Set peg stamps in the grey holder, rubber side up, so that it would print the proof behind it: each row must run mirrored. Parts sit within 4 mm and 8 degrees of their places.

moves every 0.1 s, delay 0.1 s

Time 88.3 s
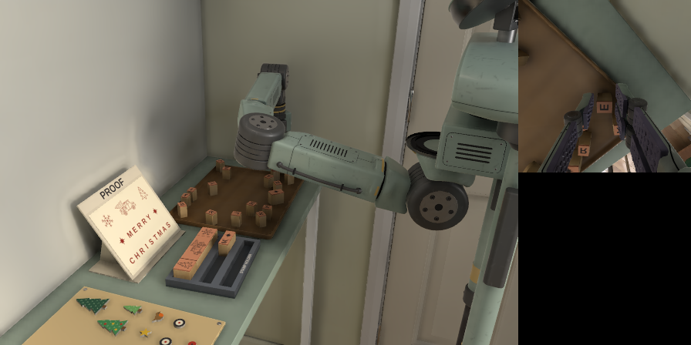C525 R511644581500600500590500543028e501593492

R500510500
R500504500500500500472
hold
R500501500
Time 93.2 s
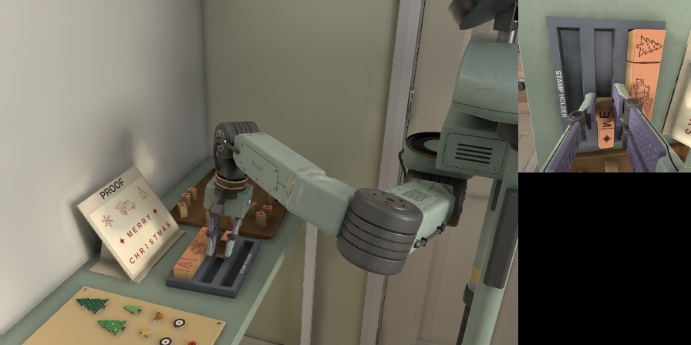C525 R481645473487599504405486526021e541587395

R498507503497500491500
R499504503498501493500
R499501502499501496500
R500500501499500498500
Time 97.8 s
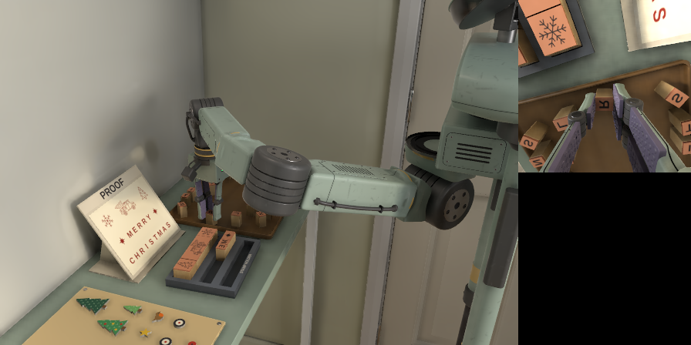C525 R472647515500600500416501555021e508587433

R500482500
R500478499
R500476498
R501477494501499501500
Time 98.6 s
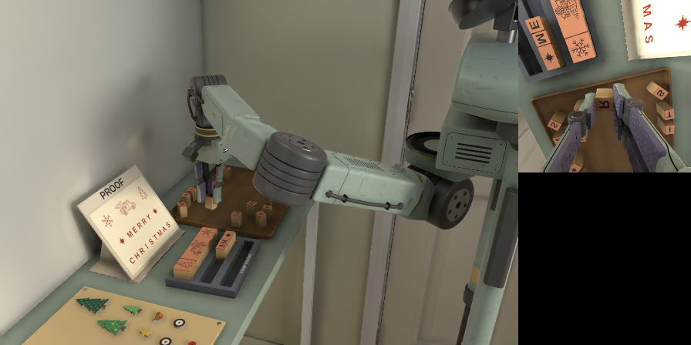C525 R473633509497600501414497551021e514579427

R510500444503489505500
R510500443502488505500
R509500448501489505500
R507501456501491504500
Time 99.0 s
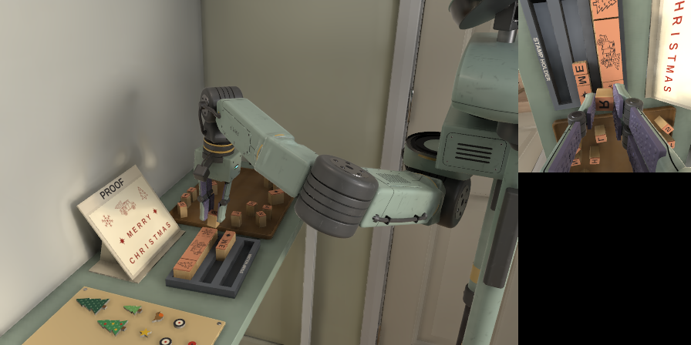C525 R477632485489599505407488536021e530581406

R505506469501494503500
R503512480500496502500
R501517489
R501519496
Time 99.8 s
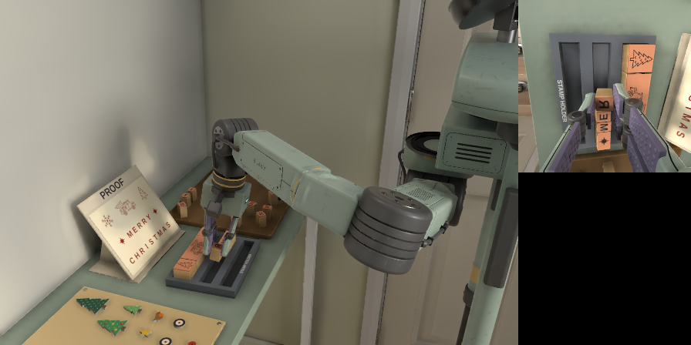C525 R480642470483599504405483526021e543586394

hold
hold
R500502500e499505499
R501503500
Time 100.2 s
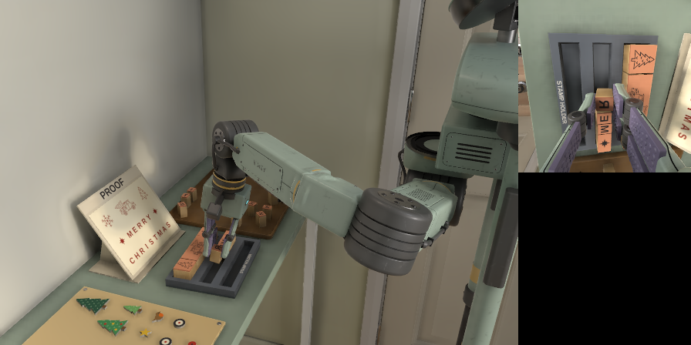C525 R480643470483598504405483526021e543586394

R502503500
R503503499
R500504499499500496500
R498506500498500492500
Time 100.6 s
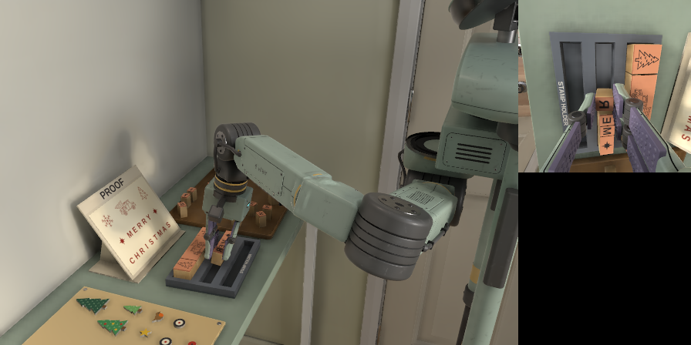C525 R480644469484599504405483526021e543588394

R497507501498500490500
R497506501498500491500
R498504501498500493500
R499502500498500496500
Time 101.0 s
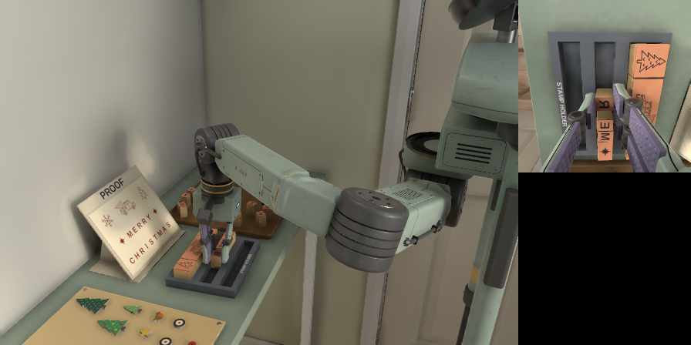C525 R479646470497600501404497526021e537588398

hold
R500500500
hold
hold
R499500500500500500510
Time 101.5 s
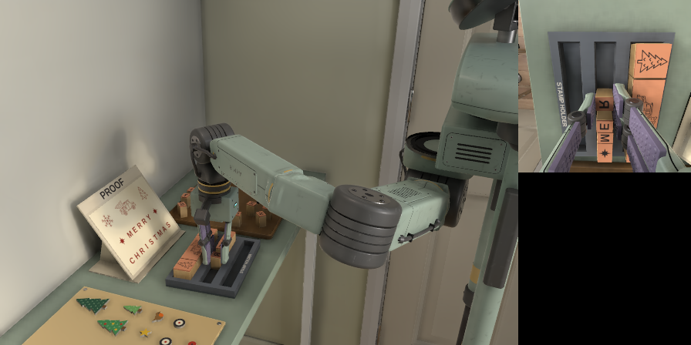C525 R479647470500600500404500526021e535587399

R499500500500500500507
R500500500
hold
R500497500
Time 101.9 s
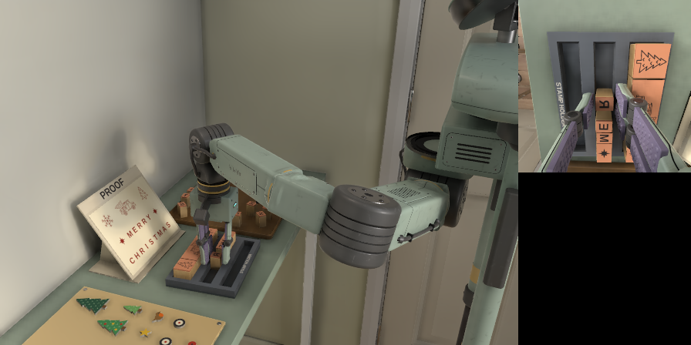C525 R479647470500600500404500526028e535587399

R500493500
R500488500
R501482501
R503480506500502500500
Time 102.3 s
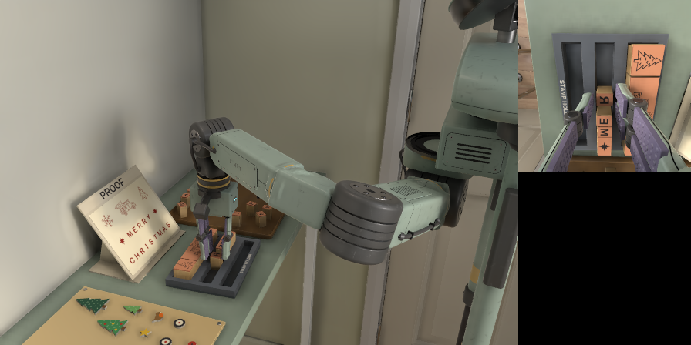C525 R479643470500600500404500526028e535586399

R505481513500504500500
R509486522500507499500
R514493532500510499500
R518498541500513500500
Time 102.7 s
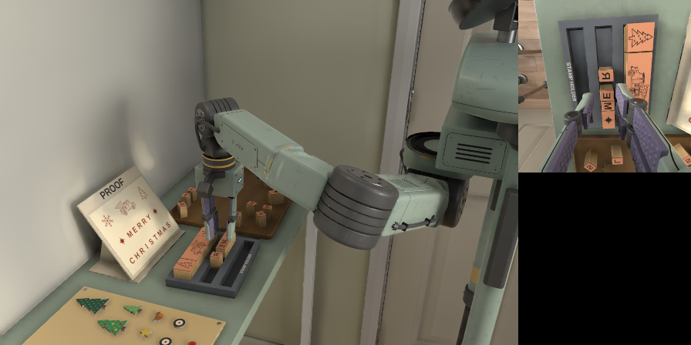C525 R482636477500600500406500534028e534582402

R521500550500516500500e475498523
R523500554501517500500e472499529
R524500557501518500500e471497534
R524500556500518500500e471496539
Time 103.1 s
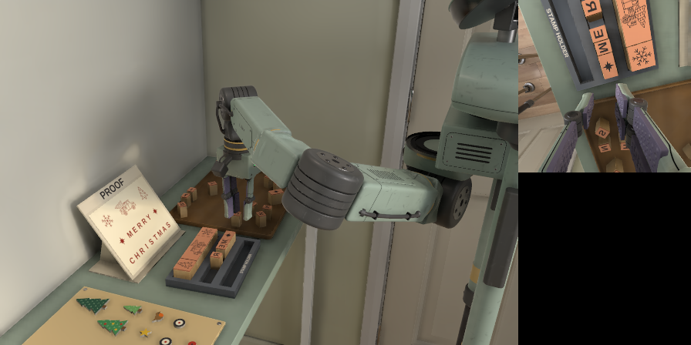C525 R492636499500600500417500556028e524580413

R524500556500518500500e472497543
R525500557501518500500
R524500556501517500500
R524500556501517500500
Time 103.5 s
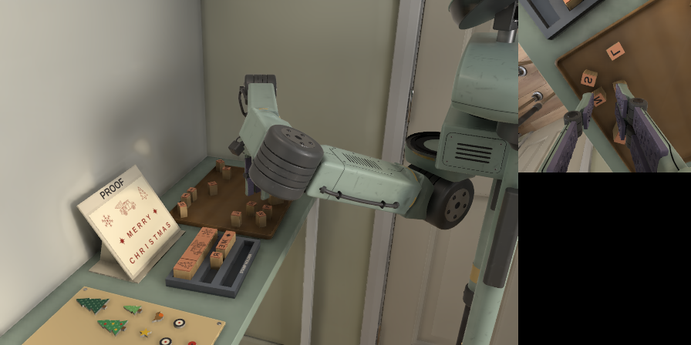C525 R503635524500600500435500576028e511578432

R523500554501517499500e482503553
R522500551500517500500e481516553
R519501544500514500500e485518548
R515505535501511500500e492512537
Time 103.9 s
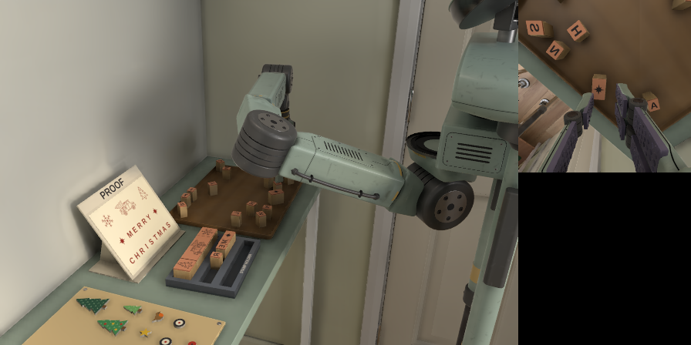C525 R513636548500600499457501590028e503580456

R510509524501508500500
R507512515501505500500
R503511507
R501507502
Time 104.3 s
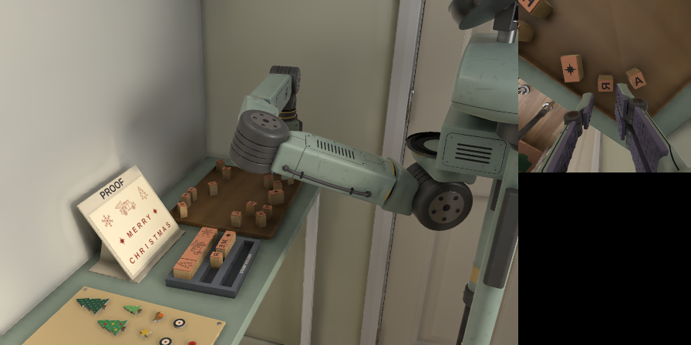C525 R517640557500600500467500594028e500584468

R500503500
hold
hold
R500505499
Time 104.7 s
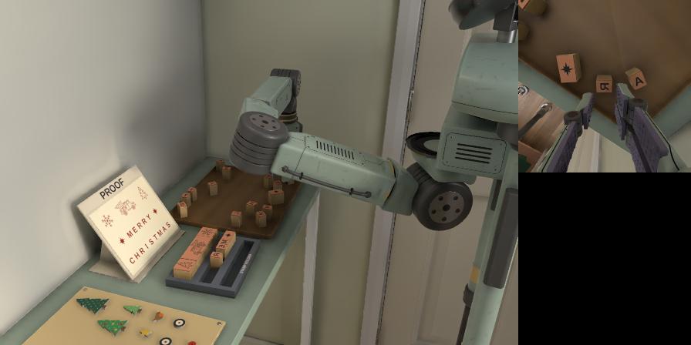C525 R517641557500600500467500594028e500585469

R500510499500499500500
R499513500
R500514500
R501510500
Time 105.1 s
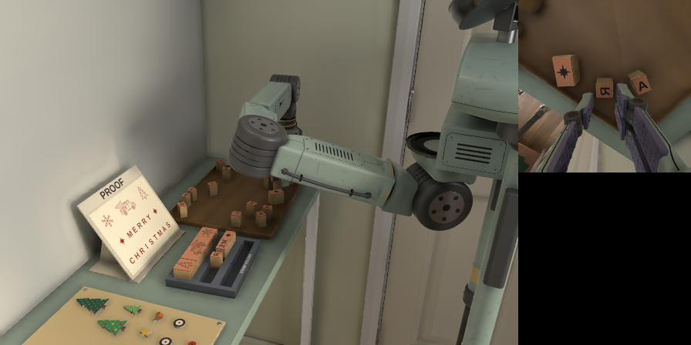C525 R517645557500600500466500594028e500586468

R500505500500500500472
hold
hold
hold
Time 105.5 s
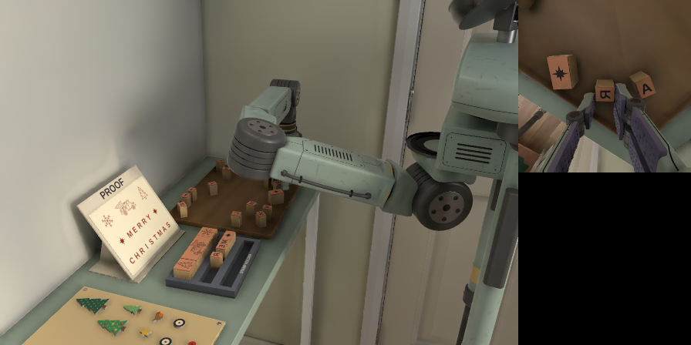C525 R517648557500600500466500594022e499588468

hold
hold
hold
hold
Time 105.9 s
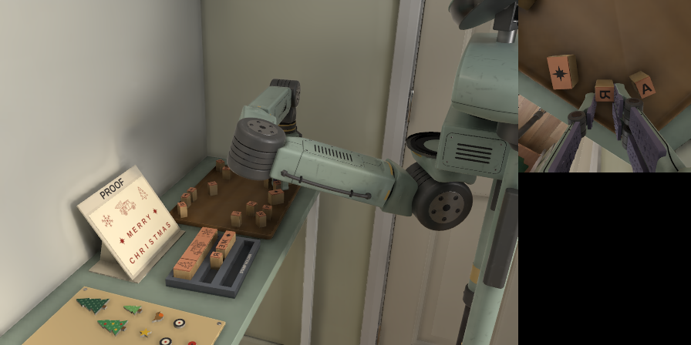C525 R517647557500600500466500594021e499588468

R500499500
R500495500
R500489500
R500482500
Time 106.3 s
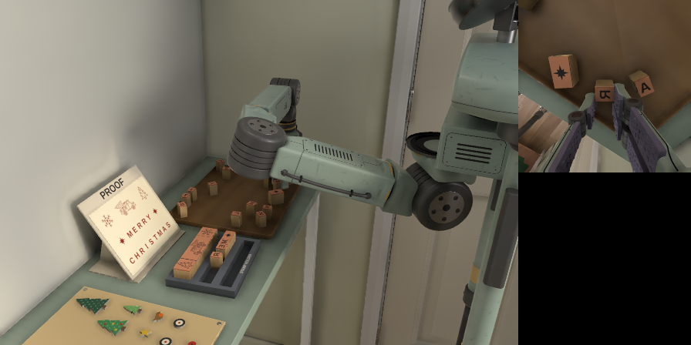C525 R517646557500600500466500594021e500587468

R500477499
R499476498500501500500
R498477495499503500500
R494483486499509500500
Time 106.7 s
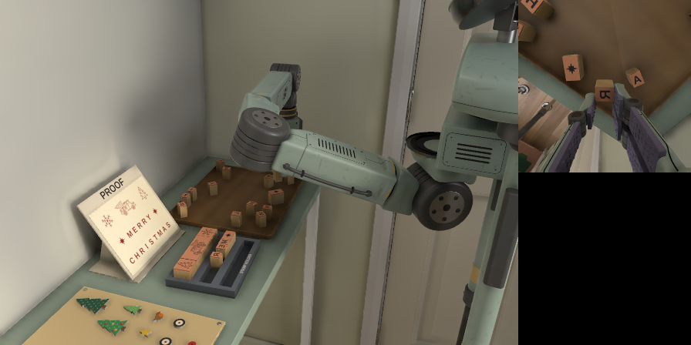C525 R517636557500600500467500594021e501583468

R490491475499516499500
R485496463498524499500e498514467
R481499454497530500500
R478501446496535500500e508505451
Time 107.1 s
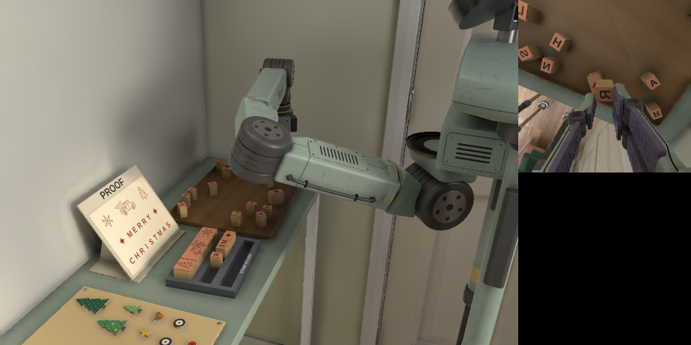C525 R512632547500600499489501599021e501584459

R477501441496538501500e515499445
R476500440497539501500e521496445
R475500439497540501500e525497445
R475500440496539502500e530495447
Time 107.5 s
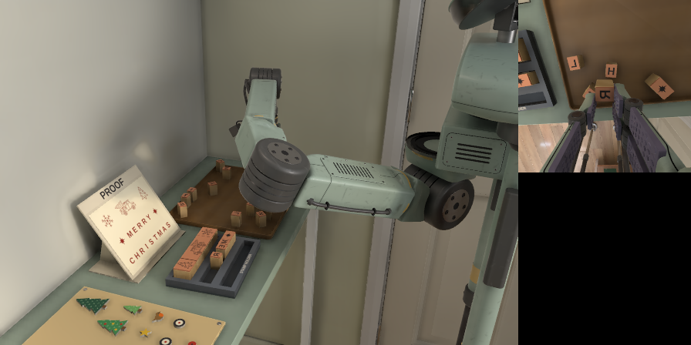C525 R502633522497600495543505590021e507586435

R475500440497540503500e533500449
R476500441497539503500e536503451
R476500441498539503500e537511454
R477500442498539503500e540510458
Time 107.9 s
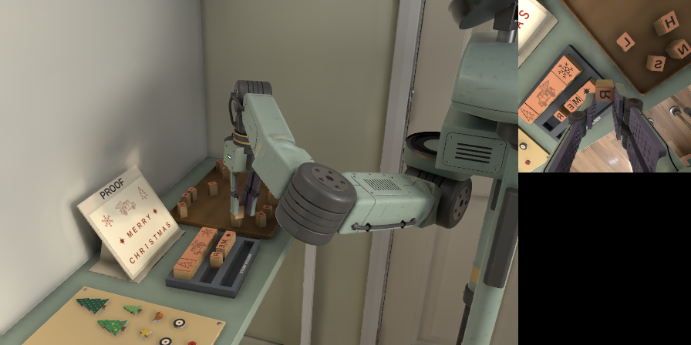C525 R490633492489599495589512544021e521586412

R477500443498538503500e540511463
R479499450499534503500e532518471
R482501458500529502500e525521478
R487505470499521502500e516518486
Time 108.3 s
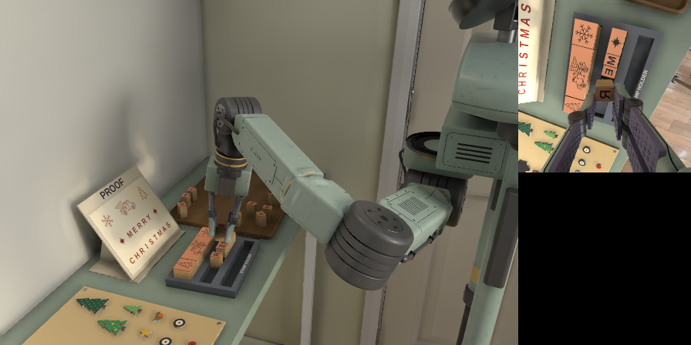C525 R481632468484599502598516492021e538593396

R492510480499514502500e511514491
R496516490500507501500e507513494
R499519497500502500500
R500517500
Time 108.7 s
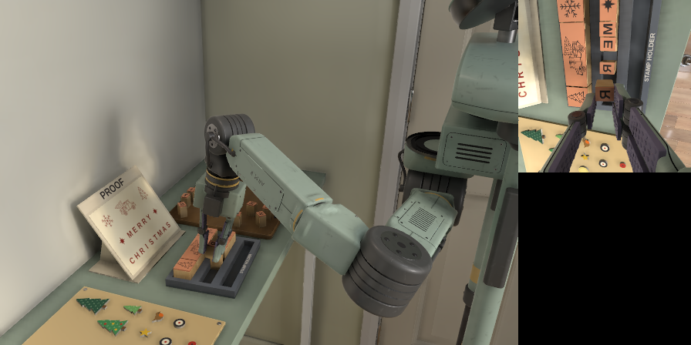C525 R478638461483598505595517475021e544600391

R500513500
R500507500
hold
hold
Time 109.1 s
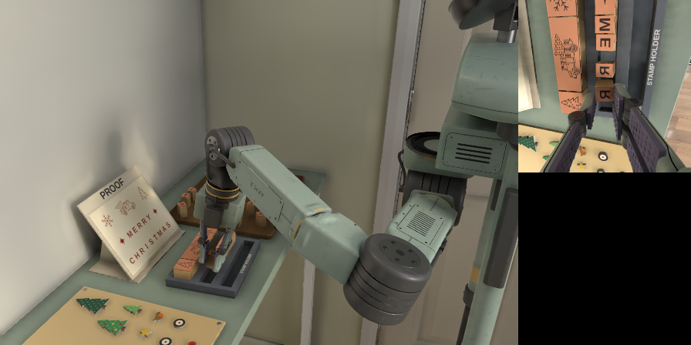C525 R478642461483598504595517475021e544603390

hold
R500502501500501500500
R500504501
R502504501
R503503500
R501504500499500496500
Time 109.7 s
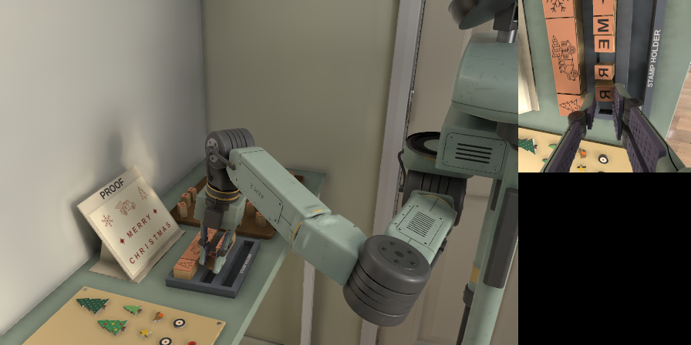C525 R478644461483599505595517474021e544603390

R498506502498500492500
R498507505497500491500
R499506508497500491500
R500503508
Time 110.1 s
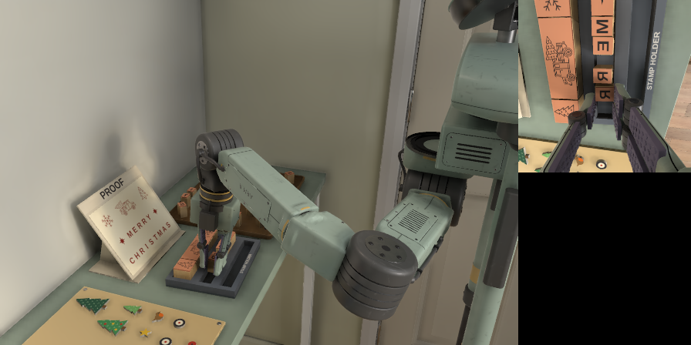C525 R477646462493600502596508474021e539602393

R501501508500500498500
R502500506
R501500505
R500500503500500499500
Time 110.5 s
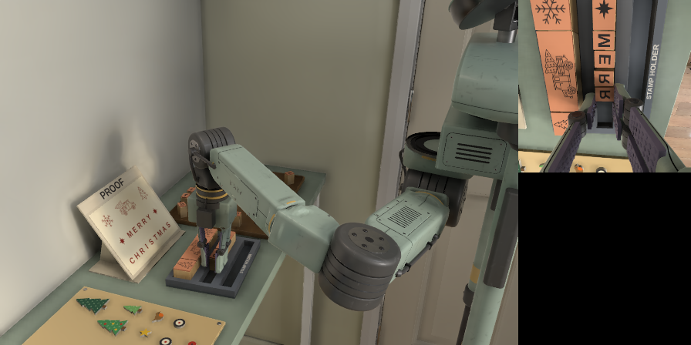C525 R478647465498600501596503473021e535602396

R500501502499500498500
R500501501499500498500
hold
hold
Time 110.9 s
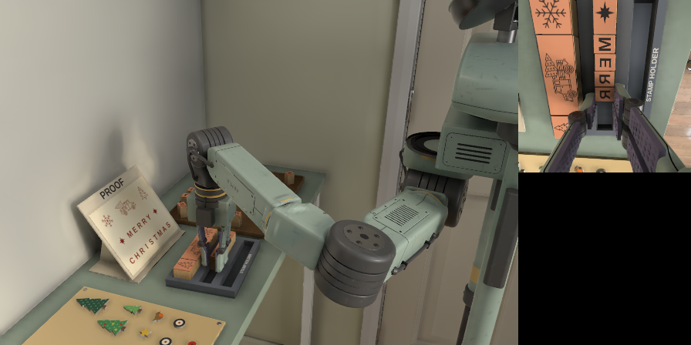C525 R478647466499600500596501474021e534601397

R500500500500500500510
R500500501500500500507
hold
hold
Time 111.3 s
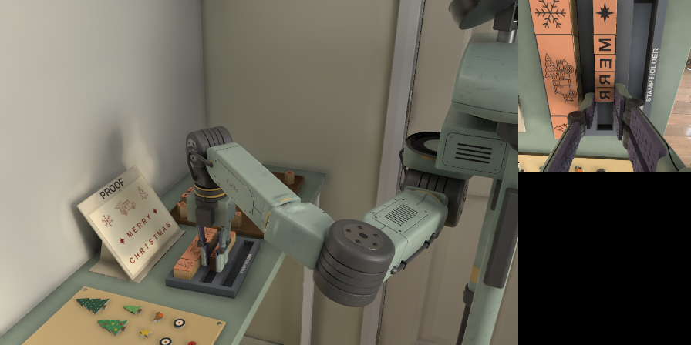C525 R478647466500600500596500473025e534601397

R500498499
R500493499e502491500
R500487500e503481501
R500481502e503478502
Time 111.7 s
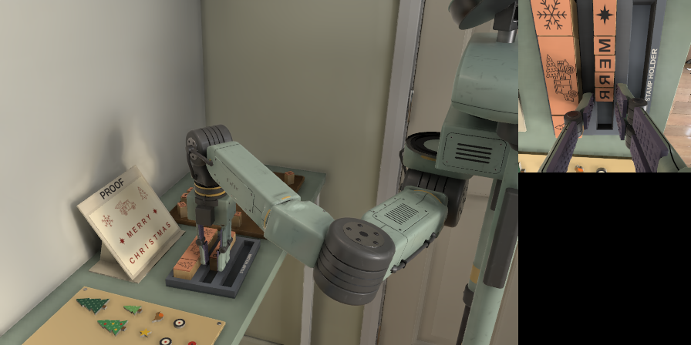C525 R478646466500600500596500473028e534599397

R499480508500498500500e498481506
R498481517501496500500
R498486528500493500500
R497493539500491500500
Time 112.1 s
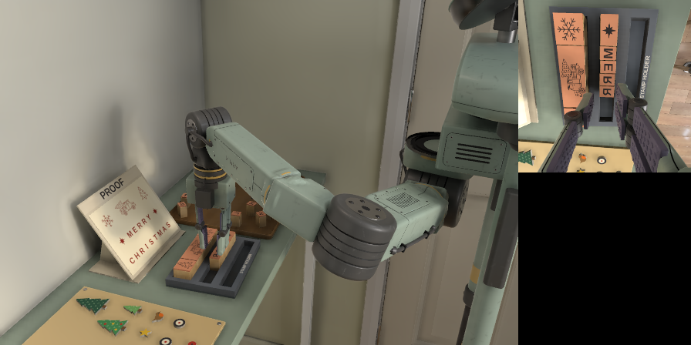C525 R478637470500600500597500476028e533591400

R496498549500489500500
R495499557500486500500
R495500560500485500500
R495500562501485500500e468496546
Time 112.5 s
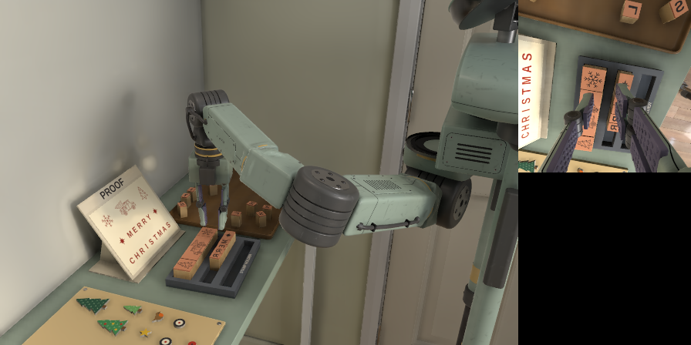C525 R476635491500600499600500494028e521586413

R495500563501485500500e469500550
R495501561500485501500e475498550
R495500562500485501500
R495500561501486501500
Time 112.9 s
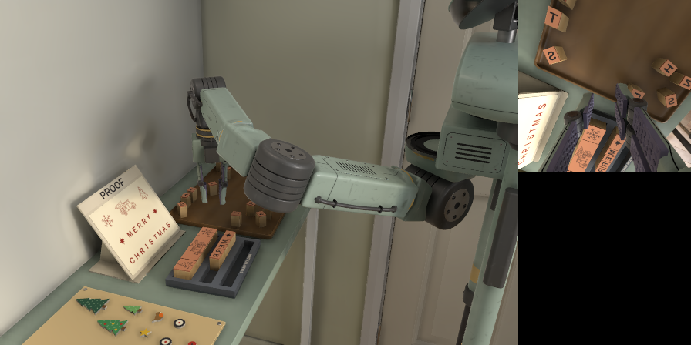C525 R474636518500600499599500517028e508584435

R495500557501487501500
R495501550501488500500
R496504539501490500500
R497510528501493501500
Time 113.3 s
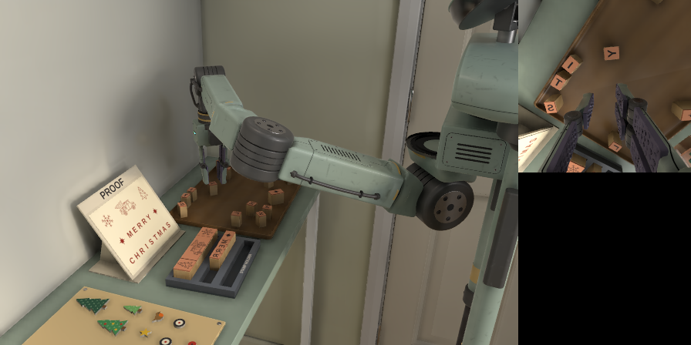C525 R472636543501600499593500536028e502583458

R498513517500496501500
R499511507
R499508502
R500504500501500500500
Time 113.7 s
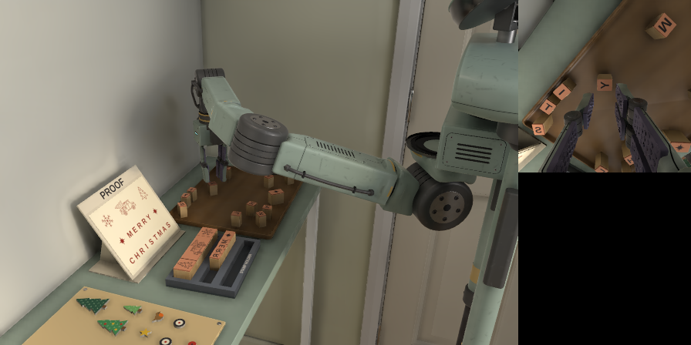C525 R471640552500600499590500543028e500585467

hold
hold
R500504500
R500509499
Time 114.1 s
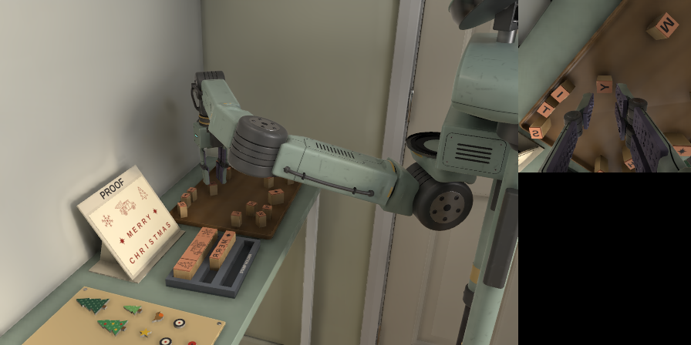C525 R471641552500600500590500543028e500585466

R500513499
R500514500
R500510500
R500504500500500500472
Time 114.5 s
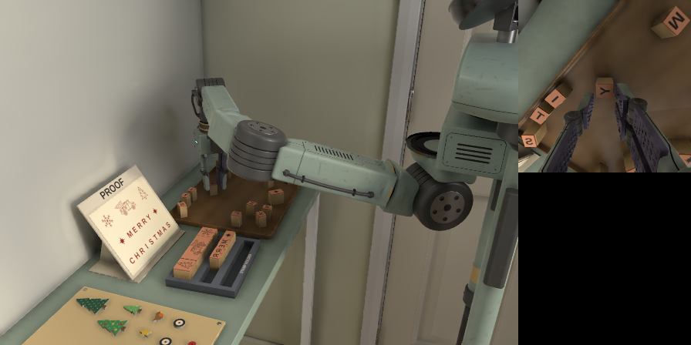C525 R471646551500600500590500543028e499588466

R500501500
hold
hold
hold
